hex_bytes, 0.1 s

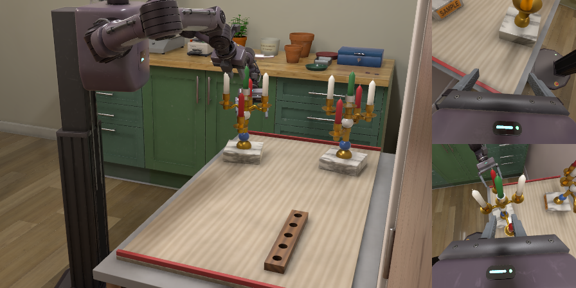R 75 373 1711, 29 72 63, 91 0 -42, 33. L 161 621 2053, 3 73 -69, -100 1 -4, 110. Base. Camera 729, 0 34 94, 100 -1 0

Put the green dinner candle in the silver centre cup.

7468307348377EB7B5569800800800800800800000800800800
